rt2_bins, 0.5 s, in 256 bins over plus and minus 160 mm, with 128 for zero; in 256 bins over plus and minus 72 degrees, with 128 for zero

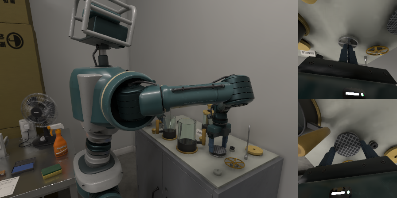R 517 -163 46, 0 0 -100, 100 -3 0, 79. L 480 250 39, 52 -11 -85, 20 98 0, 4. Base. Camera -146 -695 487, 46 86 -23, 88 -48 -2

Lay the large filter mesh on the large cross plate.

0 128 128 126 128 128 128 83 128 128 127 128 128 128 220 128 128 128
